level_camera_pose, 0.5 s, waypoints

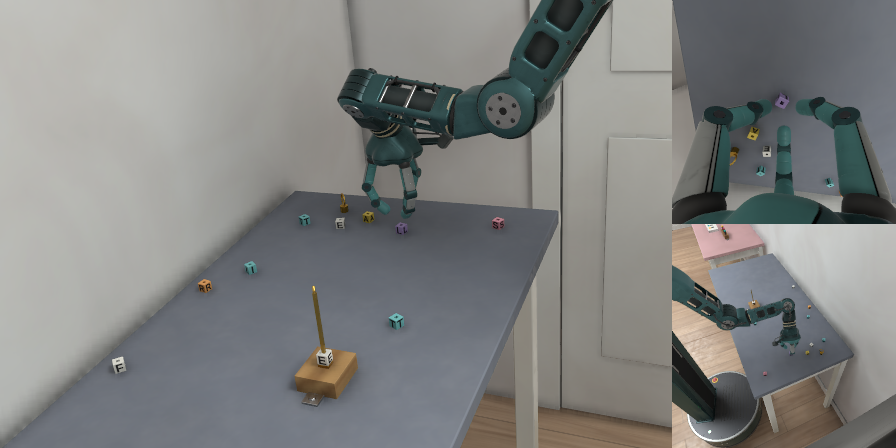R 43 587 1268, 0 100 -1, -63 -1 -78, 34, tips 0 -25 152, 22 12 152, -22 12 152. Camera 644, -5 43 90, 99 12 0
R511647567500600499437499422034t500500500i500500500m500500500

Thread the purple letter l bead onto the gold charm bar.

R511650567500600500437500422033t500501500i499500500m501500500
